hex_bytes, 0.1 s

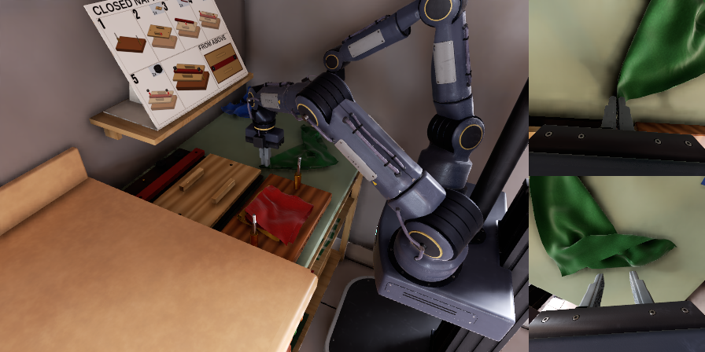R 216 588 1073, -5 100 5, -20 -6 98, 41. L 12 654 923, 5 100 -2, 89 -5 -45, 2. Base. Camera 680, 1 61 79, 100 -1 0

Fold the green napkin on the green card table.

7FB77B7FF7F38058D6A10800800800800800800FFF800800800
